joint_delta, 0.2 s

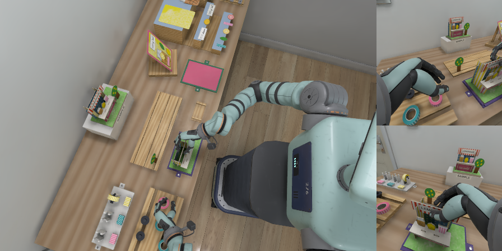R joints 26 30 -32 125 40 -85 107, 460 -58 954, 18 62 -76, 97 -24 3, 15, tips 13 25 105, 18 53 105, 3 53 105. L joints 55 72 -65 114 74 -29 74, 478 144 964, -10 -64 -76, -99 15 0, 15, tips 13 -26 105, 18 -53 106, 3 -53 106. Torso joints 284. Base. Camera 415 85 1809, 4 -28 -96, -99 -15 0

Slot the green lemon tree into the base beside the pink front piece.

R518512522511548463508501t500499500i500501500m500500500 L500500500500500500500499t500500500i500500500m500500500 B500500500
